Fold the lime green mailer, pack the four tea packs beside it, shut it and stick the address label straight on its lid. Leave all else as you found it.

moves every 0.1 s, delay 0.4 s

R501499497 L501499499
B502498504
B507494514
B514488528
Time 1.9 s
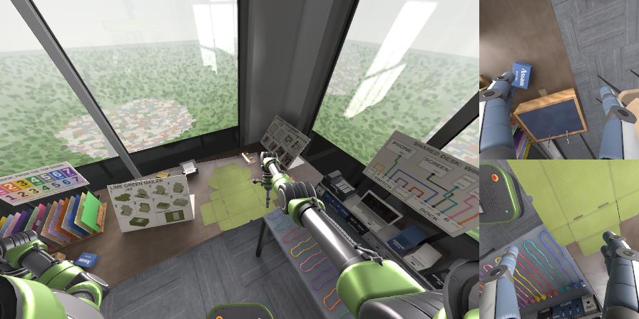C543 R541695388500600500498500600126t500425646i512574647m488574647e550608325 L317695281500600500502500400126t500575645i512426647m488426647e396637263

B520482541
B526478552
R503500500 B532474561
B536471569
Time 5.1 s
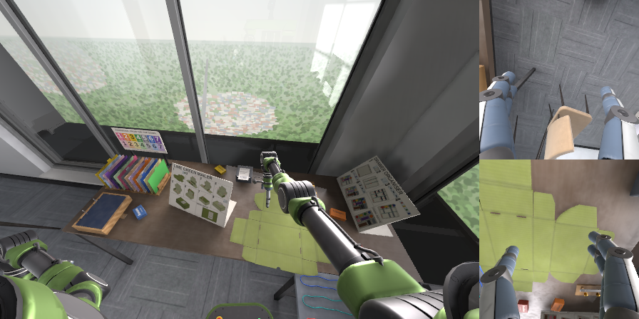C543 R541695388500600500498500600105t500426646i512549652m488549652e550608325 L317695281500600500502500400126t500575645i512426647m488426647e396637263

Ri500486497m500486497
Ri500490497m500490497
Ri500493497m500493497
Ri500494497m500494497
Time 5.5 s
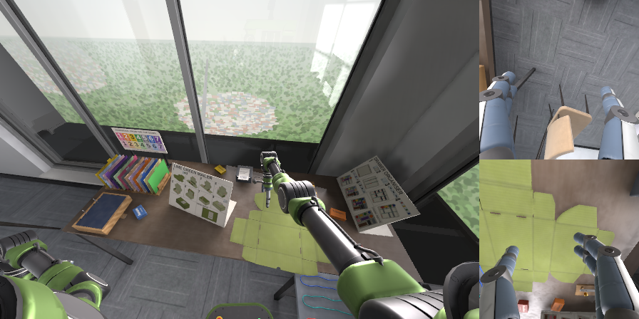C543 R541695388500600500498500600082t500426646i512526652m488526652e550608325 L317695281501600500502500400126t500575645i512426647m488426647e396637264

hold
R503499497 L505499500501501500500
R511502497501501501500 L522502506504504501500
R521506497502502502500 L543506513507508503500
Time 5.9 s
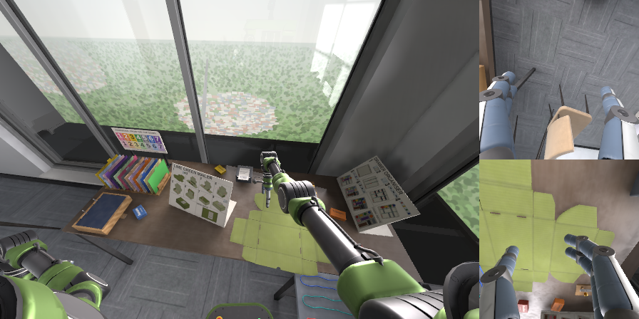C543 R541695388500600500498500600071t500426646i512515648m488515648e550608325 L317695281501600500502500400126t500575645i512426647m488426647e396637264

R527508497502503503500 L560509519509511504500
R522507496 L564509521510511504500
R513503497 L549506516507508502500
R505501497
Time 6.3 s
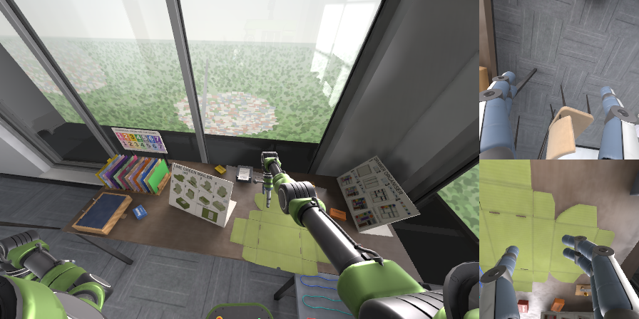C543 R544696388500600501498499600069t500426646i512513647m488513647e552610324 L323696283500600503499503400126t500575645i512426647m488426647e402641262

hold
hold
hold
hold
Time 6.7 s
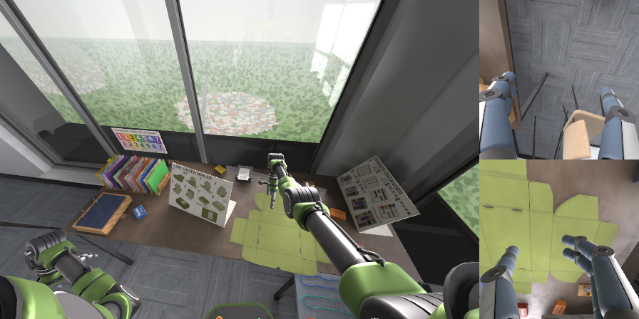C543 R548698388497600502500498600069t500426646i512513647m488513647e553612323 L337698289497599511489511401126t500575645i512426647m488426647e416650258

hold
hold
L503498499
L503498498
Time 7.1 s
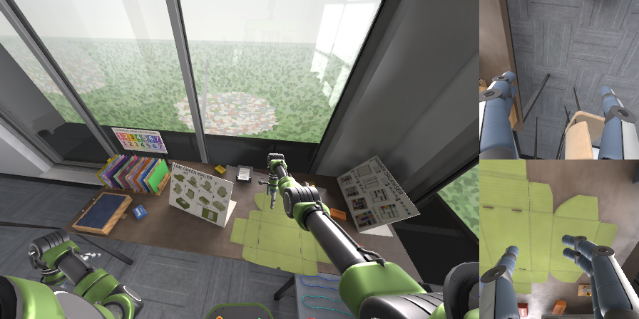C543 R549698388498600502500498600069t500426646i512513647m488513647e555612323 L339699289497599512488511401126t500575645i512426647m488426647e418650258

hold
hold
hold
R511502497501501501500 L522500506503503501500
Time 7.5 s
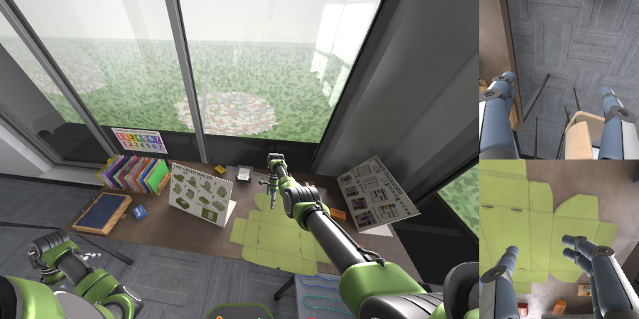C543 R549698388498600502500498600069t500426646i512513647m488513647e554612323 L339699289497599512488511401126t500575645i512426647m488426647e417650258

R521505495501503502500 L544501513506506502500
R530507494501504503500 L562504520508508502500
R534507494501504503500 L568504523509509502500
R534508493502503503500 L569505524509509501500
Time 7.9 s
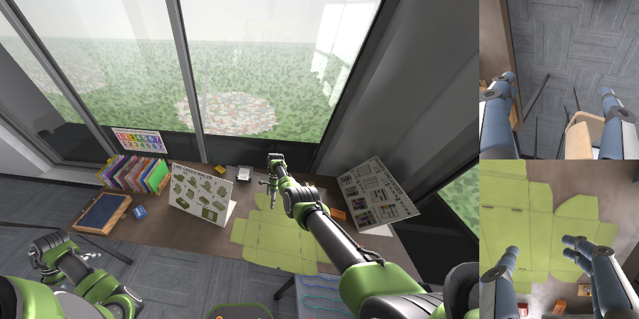C543 R549698388498600502501498600069t500426646i512513647m488513647e555613323 L340699290497599512488512401126t500575645i512426647m488426647e419650257

R533508493502504503500 L568505525509508500500
R532508493502504503500 L567505525509508499500
R532508493502504504500 L567504526508507499500
R533508492503504504500 L567504526508507498500
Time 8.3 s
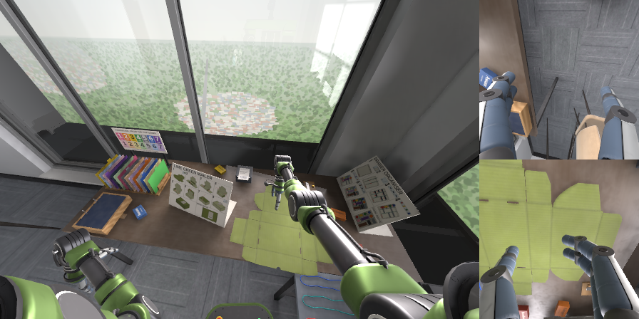C543 R558701387494600503505497600069t500426646i512513647m488513647e560616320 L360700297496598521478520404126t500575645i512426647m488426647e434655251

R533507491503503504500 L568503526507507498500
R533507490503503504500 L568503526507508498500
R533506490503503504500 L567502526507508498500
R533506490504504504500 L567501526507508498500
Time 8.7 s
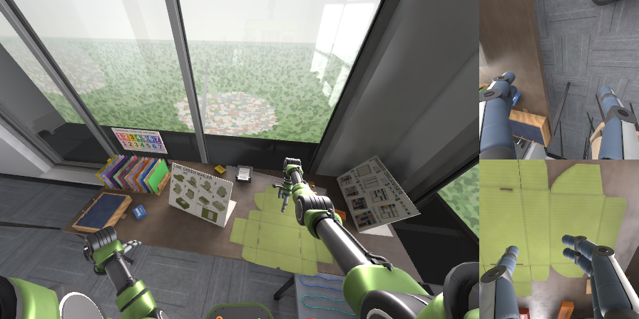C543 R569704385491599506509495599069t500426646i512513647m488513647e567619318 L381702306499595530471528409126t500575645i512426647m488426647e446656243

R531506489504504504500 L565500526507507498500
R527504490508504502500 L556499522506506498500
R522503490511504500500 L546499518505505498500
R517502490514504498500 L538499515504505498500
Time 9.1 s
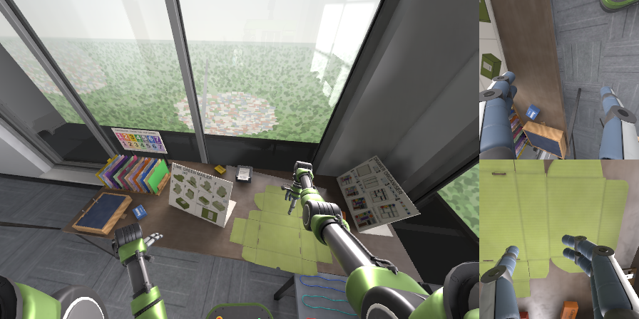C543 R579706382486599509513492599069t500426646i512513647m488513647e572623314 L403702315503593537464535414126t500575645i512426647m488426647e450656235

R516502490514504497500 L536499514504505498500
R519502490511504498500 L544500517504505498500
R525503489507504500500 L554500521505506498500
R529503489505504502500 L562500524505507498500
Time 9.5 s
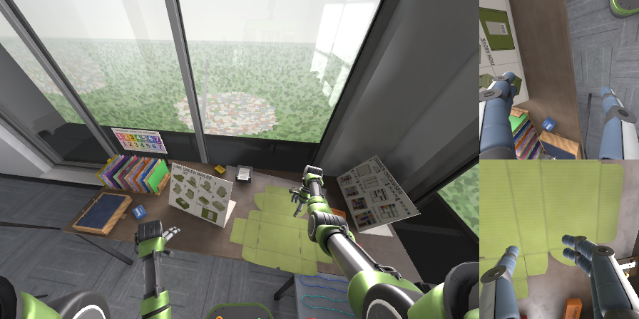C543 R587708380485597520518483597069t500426646i512513647m488513647e575632304 L419702322506591541459540418126t500575645i512426647m488426647e450656232

R531504488506505503500 L566500526506507498500
R531504487506505503500 L567501527506507497500
R531504486507505502500 L567501527506507497500
R531503487508504502500 L565501528506507497500
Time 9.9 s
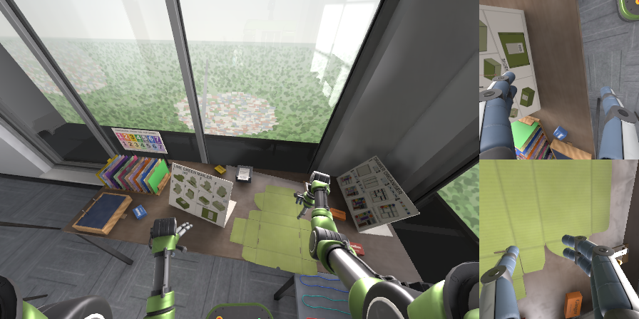C543 R594709378487594530522473594069t500426646i512513647m488513647e577638297 L435702329510589545455545423126t500575645i512426647m488426647e449656232

R531504486508505502500 L565501530506507497500
R530504486508505502500 L564502532506507496500
R530505486508505502500 L563502533506507496500
R529506486508505502500 L562502535506506496500
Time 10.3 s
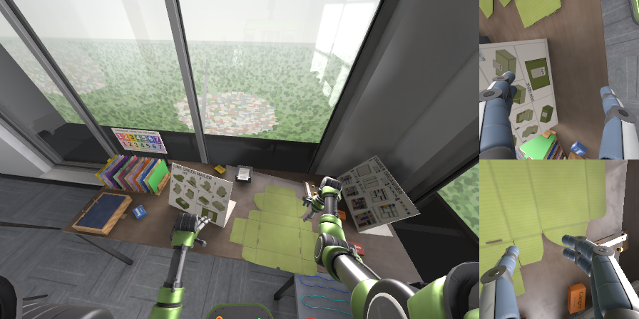C543 R604710374486591538528467590069t500426646i512513647m488513647e580640291 L457703338515585550450550429126t500575645i512426647m488426647e447656237

R528506486509505502500 L561502536506505496500
R526505487509506502500 L561503538506505496500
R524506488509506502500 L560504539505505496500
R519506490509505502500 L558505540505504497500
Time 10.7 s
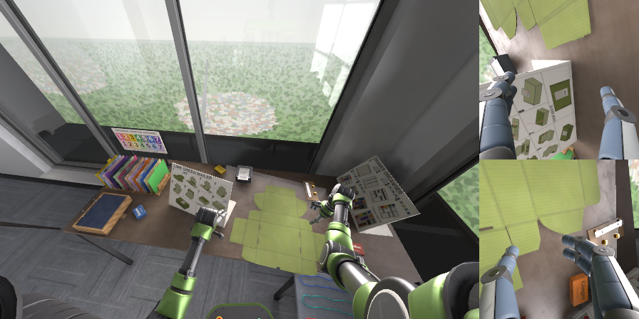C543 R614712370486587546533460585069t500426646i512513647m488513647e583642286 L477704348522582554447556436126t500575645i512426647m488426647e449656247

R513506492508504502500 L557506541504504497500
R509505493507504502500 L556509542503503497500
R507505494506504502500 L553512543503503498500
R505504495506503501500 L546514540503502498500
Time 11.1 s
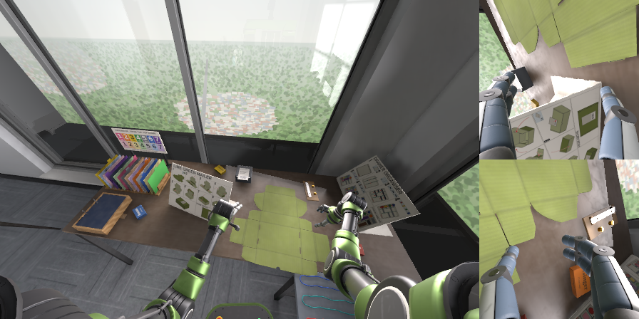C543 R622714367487582556540453579069t500426646i512513647m488513647e585644281 L497705361527577557446562442126t500575645i512426647m488426647e456654261

R503504497505503501500 L538516534503502498500
R501503498504502501500 L527517525503502498500
R500502498504502501500 L518516517503502497500
R499501498 L509511508502502498500
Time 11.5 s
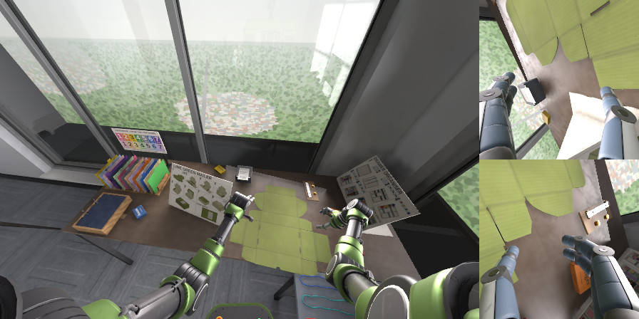C543 R625716365488577562544448573069t500426646i512513647m488513647e585645278 L514709375531575559446565446126t500575645i512426647m488426647e465648276

hold
L500502500
hold
hold
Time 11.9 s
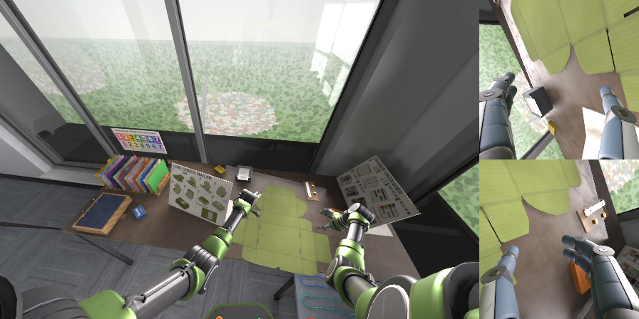C543 R625717365488575566546446570069t500426646i512513647m488513647e585646276 L522714382534572560447568449126t500575645i512426647m488426647e471642284

hold
hold
hold
R498498499 L497499499
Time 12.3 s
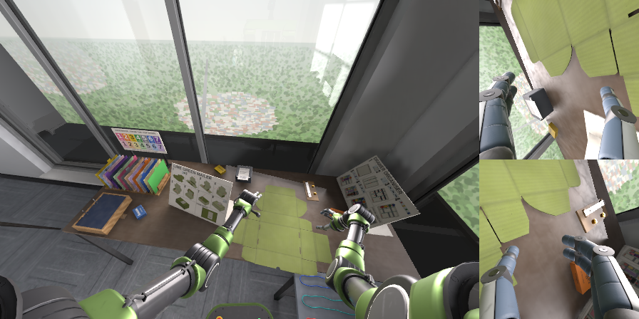C543 R625717365488574566546445570069t500426646i512513647m488513647e585646276 L522715383534572560446568450126t500575645i512426647m488426647e471642284

R498498498
R498498498
L498499499
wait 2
R499500499 L499501499
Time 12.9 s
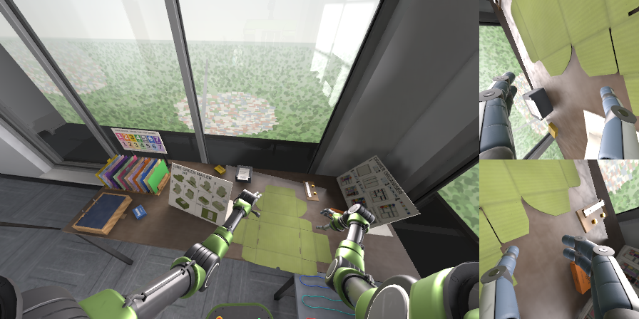C543 R625717364488574566546445570069t500426646i512513647m488513647e585646275 L522715383534572560446568450126t500575645i512426647m488426647e471642284

R498508500 L498509498
R497517501500501500500 L498517498
R497521501 L499520498
R497519500 L500517497
R495512497 L502511495
R492505495 L502506492
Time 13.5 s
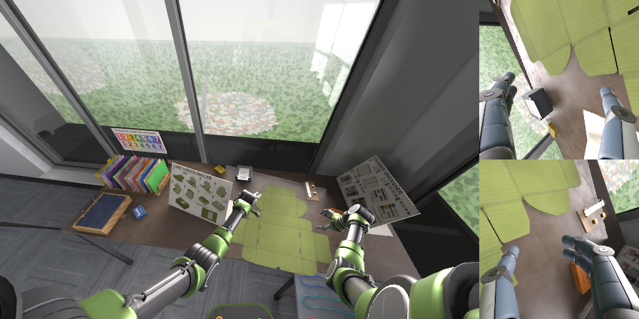C543 R625718365488574566546445570069t500426646i512513647m488513647e585646276 L521716383534572560446568450126t500575645i512426647m488426647e471642285

R490501495 L500502489
R489500495 L497500487501501500500
R489500497500501500500 L493500485
R489500498 L489500484502501501500
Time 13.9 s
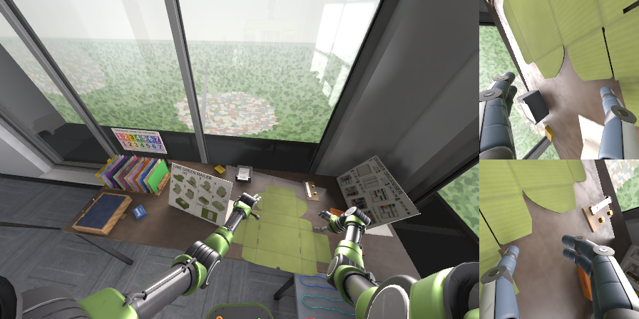C543 R624724364489574566547445570069t500426646i512513647m488513647e585646276 L522722382535572560446568450126t500575645i512426647m488426647e472641285

R487500500500502501500t500498499 L485500481502501501500
R485500500t500497499 L482500478503501502500t500502499
R483500500500502502500t500497498 L480500476
R482500499500502502500t500496498 L480500475503501502500
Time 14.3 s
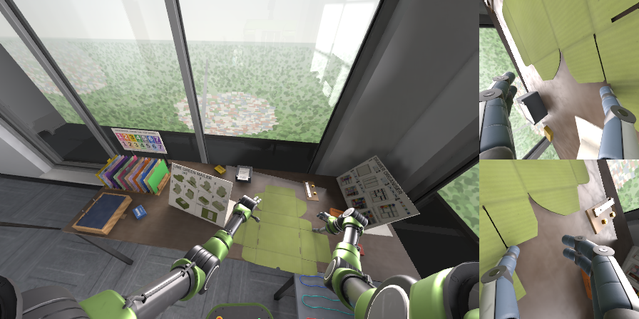C543 R621724364489574566547445569068t500427646i512513647m488513647e583647275 L521722379535572561446568451126t500574646i512426647m488426647e470644281

R482500499500502502500 L480500476503501502500t500503499
R483500500500502502500 L480500477503502502500
R482500500500502502500t500500501 L481500480t500503499
R482500500t500502502 L481500483503501502500
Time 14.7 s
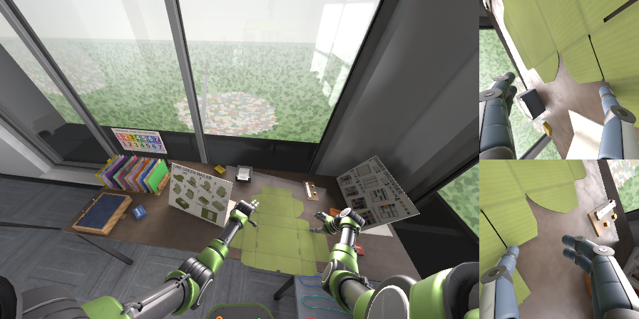C543 R617725364489575566549446569070t500426645i512513647m488513647e580648274 L516722372534571562444568453126t500574646i512426647m488426647e464650272

R482500500501502501500t500504503 L481500487503501502500
R483501499501502501500t500505502 L481500490503501502500
R483501497500502502500 L482500493503501502500
R483500494500502502500t500500498 L483500496503502502500
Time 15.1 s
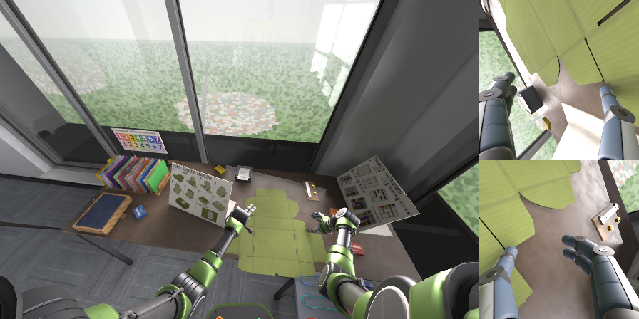C543 R611725364489575565552448568071t500425645i512513647m488513647e578650272 L510722365534570563442568456126t500575646i512426647m488426647e459653263

R483500489500502502500t500494496 L484501497t500503498
R484500484500502502500t500493495 L485501497503501502500
R485500480500502502500t500489494 L486501497503501502500
R486500477500502502500t500490495 L487501496503501502500
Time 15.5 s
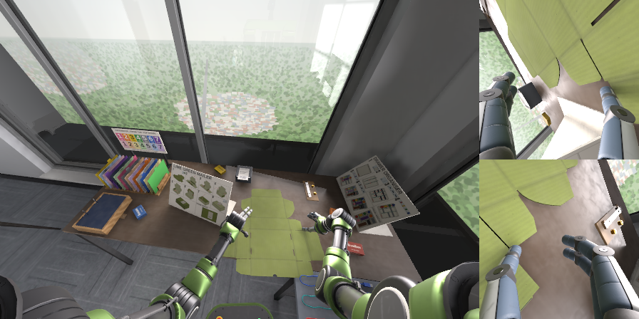C543 R606725364489575566554449567065t500431648i512513647m488513647e575651270 L505722363533569565439568459126t500575646i512426647m488426647e456654259

R486500475500502501500t500493498 L488500497503501502500t500503499
R486500475500502501500t500503504 L489501497503501502500
R485500476500502501500t500507505 L488501497503501502500
R485501477500502502500t500508505 L487501497503501502500
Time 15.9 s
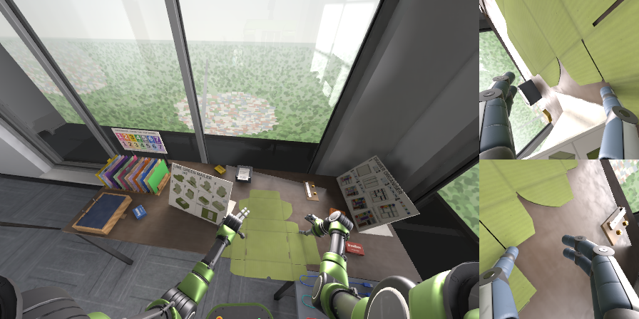C543 R602725359489575566556450566073t500423642i512513647m488513647e571653264 L500722362532568566437568461126t500575645i512426647m488426647e454655256

R484501478500502502500t500511505 L487501498502501502500t500502499
R485501481t500508503 L488501499502501502500
R488500485t500502500 L490501500502501501500
R491499490500501500500t500493495
